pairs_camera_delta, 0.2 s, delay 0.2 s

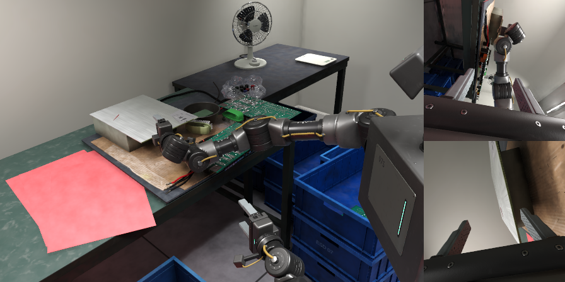R -201 -44 1439, -40 -35 85, 9 91 41, 91. L 89 207 1077, -40 -43 81, -6 -87 -49, 70. Camera 772, -6 -87 -48

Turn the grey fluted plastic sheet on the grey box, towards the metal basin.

R: position x=-7 y=-7 z=+17 rotation rx=+0.0 ry=+0.0 rz=-0.1 | L: position x=+0 y=+0 z=+0
